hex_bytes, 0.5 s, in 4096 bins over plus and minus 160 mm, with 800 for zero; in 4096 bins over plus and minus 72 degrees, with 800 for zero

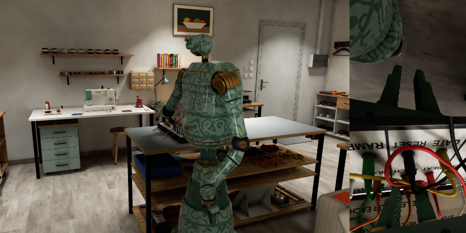R -13 526 2323, 54 74 40, -60 1 80, 20. L 211 850 1332, 18 98 7, 39 0 -92, 20. Base. Camera 1404, 0 20 98, 100 -1 0

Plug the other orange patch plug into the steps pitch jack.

7F57FB7397FD7F98069A3800800800800800800D1F800800800
